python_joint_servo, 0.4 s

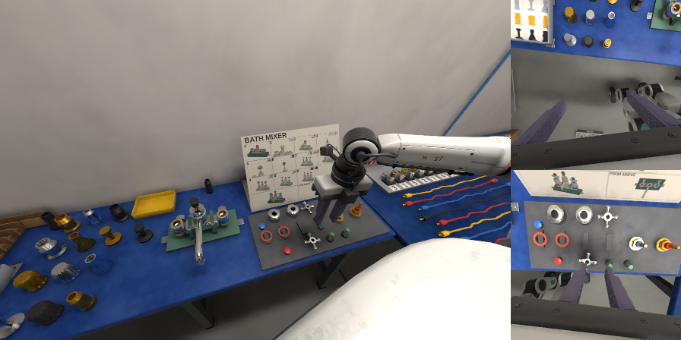R joints 69 93 -77 132 -95 83 -121, 299 -379 129, 0 0 -100, -35 -94 0, 38. L joints 110 81 -81 122 -70 112 -134, 319 360 312, 0 0 -100, 0 -100 0, 128. Torso joints 377. Base. Head -30 40. Camera 143 -42 576, 66 -38 -64, -50 -87 0
right.servo_j([1.208, 1.622, -1.349, 2.300, -1.652, 1.451, -2.104])
right.gripper.move(0.038)
left.servo_j([1.924, 1.407, -1.408, 2.133, -1.230, 1.963, -2.340])
left.gripper.move(0.128)
torso.move(0.377)
base.move(0.000, 0.000, 0.000)
head.move(-0.521, 0.699)

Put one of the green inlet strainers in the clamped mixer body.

right.servo_j([1.122, 1.750, -1.433, 2.278, -1.712, 1.287, -2.252])
left.servo_j([1.924, 1.406, -1.409, 2.133, -1.231, 1.963, -2.339])
head.move(-0.519, 0.699)
